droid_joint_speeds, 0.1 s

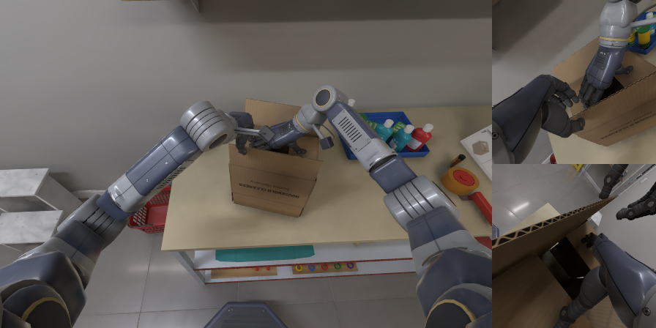R joints 24 59 -59 54 83 -81 -80, 567 -95 245, 7 0 -100, -13 99 -1, 96, tips 15 -37 105, 21 130 107, 4 130 108, -12 130 105, -31 125 83. L joints 20 48 -62 102 22 -82 43, 525 5 353, 10 -13 -99, -96 23 -13, 30, tips 15 -24 125, 21 -69 126, 4 -69 125, -13 -70 122, -27 -72 109. Torso joints 822. Base. Head 1 53. Camera 108 0 824, 60 1 -80, 1 -100 0

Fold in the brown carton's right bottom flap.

[-0.01, 0.00, 0.00, -0.02, 0.00, 0.00, -0.01, 0.00, 0.000, 0.000, 0.000, 0.000, 0.000, 0.000, 0.000, 0.000, 0.000, 0.000, 0.000, 0.000, 0.000, 0.000, 0.000, 0.09, -0.20, -0.13, -0.05, -0.17, 0.20, -0.05, 0.69, 0.000, 0.000, 0.000, 0.000, 0.000, 0.000, 0.000, 0.000, 0.000, 0.000, 0.000, 0.000, 0.000, 0.000, 0.000, 0.001, 0.000, 0.000, 0.00, 0.00, 0.00]
